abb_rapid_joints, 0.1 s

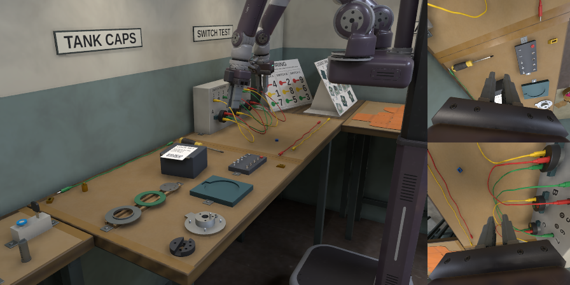R joints -23 50 5 97 -19 32 125, 460 -67 189, 2 -17 -98, 100 7 1, 18. L joints 5 23 40 96 -29 17 83, 425 252 190, 9 15 -98, -88 48 0, 18. Torso joints 841. Base. Camera -175 1323 468, 51 -80 -32, -85 -53 -2
T_ROB_R: MoveAbsJ [-22.5,49.6,5.1,97.2,-18.7,32.3,124.7], vmax, fine, tool0;
T_ROB_R: g_MoveTo 17.5;
T_ROB_L: MoveAbsJ [5.4,23.3,40.2,95.9,-29.1,16.8,83.3], vmax, fine, tool0;
T_ROB_L: g_MoveTo 18.3;
Set_torso [841.2];
Set_base [0.0,0.0,0.0];

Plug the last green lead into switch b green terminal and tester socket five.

T_ROB_R: MoveAbsJ [-22.7,49.9,4.9,96.7,-18.6,32.8,124.7], vmax, fine, tool0;
T_ROB_L: MoveAbsJ [5.8,23.8,39.8,95.8,-28.6,16.8,82.6], vmax, fine, tool0;
Set_base [17.4,26.5,0.5];
